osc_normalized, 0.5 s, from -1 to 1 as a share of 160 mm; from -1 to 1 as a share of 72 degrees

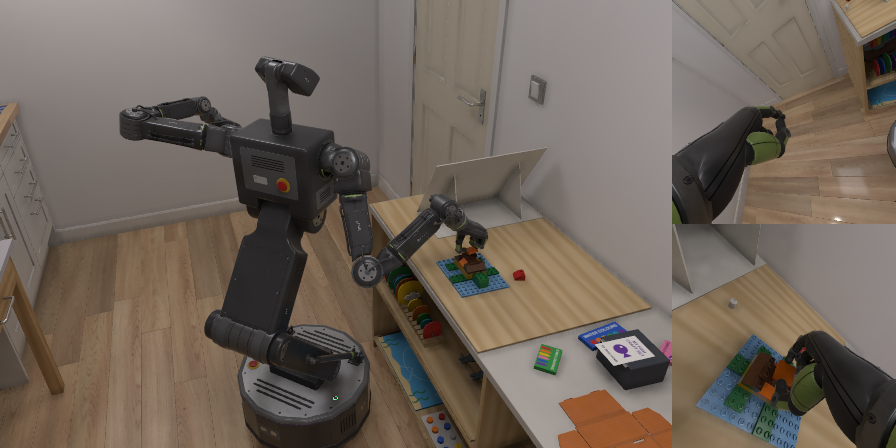R 188 -559 85, 1 -3 -100, 74 -67 3, 16, tips 17 25 107, 17 67 108, 6 45 63, -11 42 56, -22 42 51. L 275 423 232, 2 0 -100, -92 39 -2, 0, tips 33 -78 94, 29 -110 121, 5 -41 64, -9 -38 59, -22 -37 54. Base. Camera -1289 -952 1118, 73 44 -52, 49 -87 -5

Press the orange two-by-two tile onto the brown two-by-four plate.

[-0.017, 0.002, -0.021, 0.000, 0.000, 0.000, 0.98, 0.000, 0.000, 0.000, 0.000, 0.000, 0.000, 0.000, 0.000, 0.000, 0.000, 0.000, 0.000, 0.000, 0.000, 0.000, 0.003, -0.001, 0.000, 0.000, 0.000, 0.000, 1.00, 0.000, 0.000, 0.000, 0.000, 0.000, 0.000, 0.000, 0.000, 0.000, 0.000, 0.000, 0.000, 0.000, 0.000, 0.000, 0.000, 0.000, 0.000]
